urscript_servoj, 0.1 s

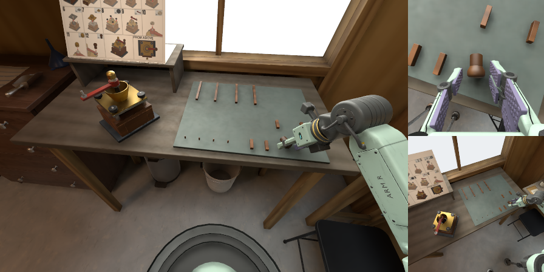R joints 97 77 -70 123 -92 88 5, 634 -219 35, 42 14 -90, 32 -95 0, 45. Torso joints 619. Base. Camera 234 10 487, 66 9 -75, 13 -99 0
servoj([1.6948, 1.3482, -1.2170, 2.1518, -1.6100, 1.5281, 0.0864])
rq_move(159)
set_torso([0.619])
set_base([0.000, 0.000, 0.0000])

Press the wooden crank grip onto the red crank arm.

servoj([1.6953, 1.3468, -1.2192, 2.1522, -1.6120, 1.5271, 0.0859])
rq_move(244)
